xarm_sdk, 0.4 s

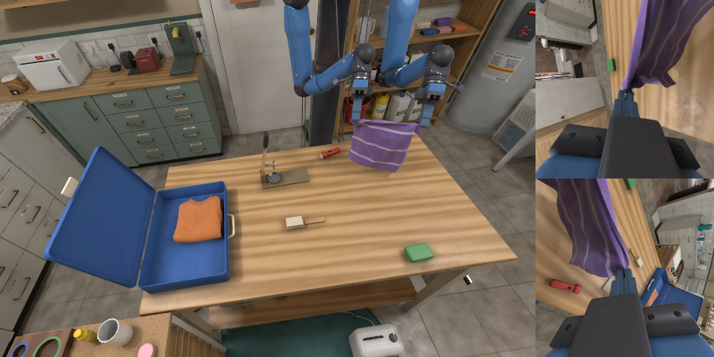R 448 -70 269, 66 -25 -71, 64 -30 71, 3. L 538 138 270, 63 -32 -70, -65 27 -71, 2. Base. Camera 1171 -445 837, -66 2 -75, 13 99 -8
right.set_servo_cartesian([447.6, -69.6, 269.5, 135.1, -2.5, 67.1])
right.set_gripper_position(32)
left.set_servo_cartesian([537.9, 138.3, 270.2, -134.8, -2.4, -114.8])
left.set_gripper_position(17)
base.move(0.0, 0.0, 0.0)

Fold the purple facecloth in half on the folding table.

right.set_servo_cartesian([447.1, -70.3, 268.6, 135.2, -2.2, 66.9])
right.set_gripper_position(27)
left.set_servo_cartesian([537.8, 139.7, 269.8, -134.8, -2.4, -114.5])
left.set_gripper_position(5)
base.move(0.0, -0.1, 0.0)
